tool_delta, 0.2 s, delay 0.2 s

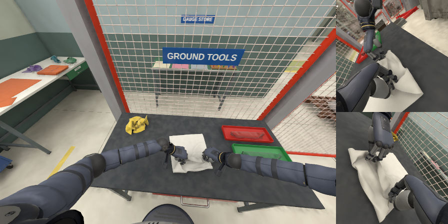R 246 732 292, -2 100 3, -59 -4 81, 0, tips 13 47 122, 18 56 125, 4 55 126, -13 50 122, -28 51 109. L 81 733 285, 4 100 0, -100 4 0, 0, tips 15 -50 120, 29 -52 125, 4 -56 127, -12 -48 122, -27 -50 109. Base. Head 5 45. Camera 1608, 0 71 71, 100 0 0

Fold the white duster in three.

R499499508502499506500t506525486i502480491m501491495r500500500l500500500 L500500507500500503500t504479488i491516492m501514493r500500500l500500500 B500500500
